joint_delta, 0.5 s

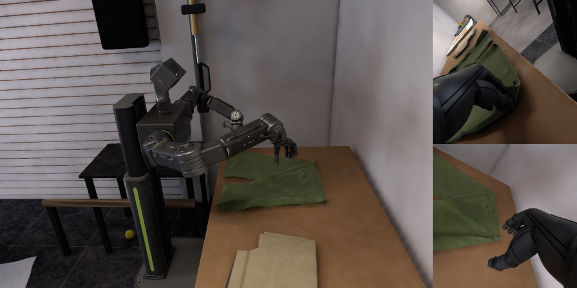R joints 111 52 -98 88 115 -64 -21, 564 -198 262, 0 0 -100, 57 82 0, 59, tips 13 4 105, 18 75 106, 3 75 105, -11 75 103, -24 77 91. L joints 90 95 -113 119 120 -58 -82, 315 319 25, -1 -4 -100, -1 100 -4, 0, tips 11 -34 106, 18 -43 106, 1 -41 106, -11 -39 102, -23 -40 92. Torso joints 624. Base. Camera 525 -1350 888, -17 89 -43, 99 15 -8

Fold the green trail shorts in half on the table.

R500500500500500500500501t500500500i500500500m500500500r500500500l500499500 L500505503488507488486500t502500498i499497500m502496499r500493500l499495500
